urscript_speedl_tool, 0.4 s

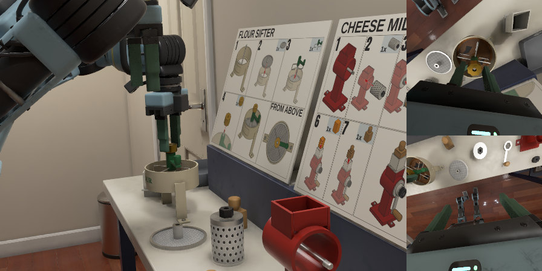R -103 65 861, 0 100 0, 33 0 -94, 110. L -86 228 1123, 0 100 1, 46 0 89, 39. Base. Camera 388, -1 19 98, 100 5 0

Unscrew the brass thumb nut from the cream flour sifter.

speedl(in_tool([0.000, 0.000, 0.000, 0.00, 0.00, 0.00]), a=5) # right
rq_move(0) # right
speedl(in_tool([0.000, 0.001, 0.003, 0.01, -0.01, 1.97]), a=5) # left
rq_move(165) # left
set_base([0.000, 0.000, 0.000])
